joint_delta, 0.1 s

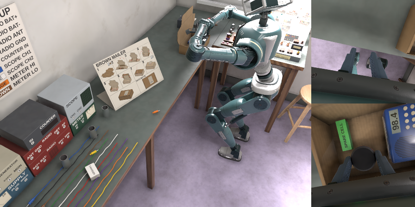R joints 81 35 -85 117 63 -89 79, 450 -98 48, 35 1 -94, 3 -100 0, 54. L joints 105 42 -90 124 95 -91 83, 381 130 144, 18 0 -98, 1 -100 0, 33. Torso joints 274. Base. Camera -91 1563 1083, 34 -64 -69, -88 -47 0

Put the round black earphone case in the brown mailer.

R481500488496476514502491 B500500500
